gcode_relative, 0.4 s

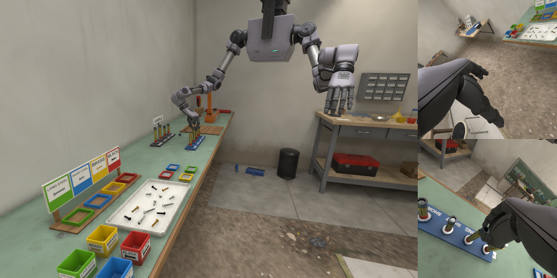R 398 -356 121, 0 0 -100, -31 95 0, 10, tips 14 36 123, 22 63 125, 5 59 124, -11 40 59, -27 38 54. L 592 425 353, 0 0 -100, -100 0 0, 96, tips 15 12 123, 26 -105 124, 5 -106 125, -16 -106 122, -40 -102 103. Base. Camera 1463 430 464, -81 -50 -31, -53 85 2

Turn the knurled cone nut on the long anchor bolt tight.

T1 G91 G1 X-1.5 Y-2.6 Z-1.4 A-0.6 B0.2 C-47.9 S0.0
T1 M100 (thumb) 0.3 5.4 -2.8
T1 M100 (index) 0.0 -3.3 -1.1
T1 M100 (middle) 0.0 -2.2 -1.8
T1 M100 (ring) 0.0 1.0 -1.6
T1 M100 (little) -0.1 0.3 -1.2
